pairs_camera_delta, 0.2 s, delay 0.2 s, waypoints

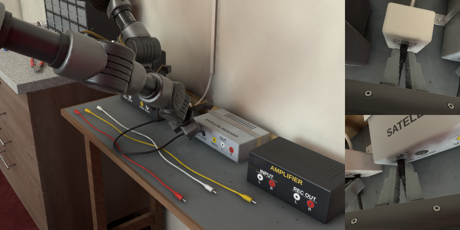R 60 45 1352, 26 34 91, 51 75 -42, 10. L -3 -6 1425, 45 55 71, 58 42 -70, 10. Camera 656, 0 -91 -42

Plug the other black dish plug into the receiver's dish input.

R: position x=+0 y=+0 z=+0 grip=+16 | L: position x=+0 y=+1 z=-1 rotation rx=+0.1 ry=+0.0 rz=-0.1 grip=+16
